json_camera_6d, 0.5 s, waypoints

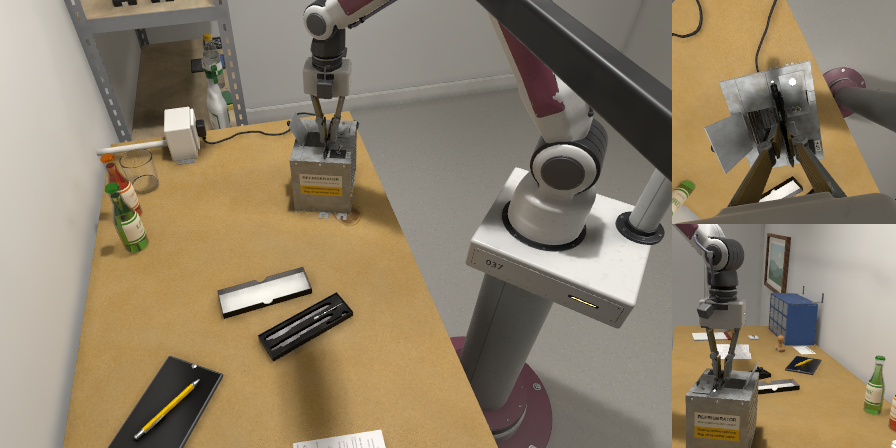R -17 -209 1182, 1 70 71, 99 8 -9, 11. Camera 1629, -2 -71 -71
{"arm": {"position": [-0.017, -0.209, 1.182], "rotation": [0.118, -0.705, 0.699, 0.993, 0.079, -0.087], "gripper": 0.011}}

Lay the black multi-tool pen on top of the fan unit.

{"arm": {"position": [-0.017, -0.208, 1.184], "rotation": [0.117, -0.705, 0.699, 0.993, 0.078, -0.088], "gripper": 0.026}}
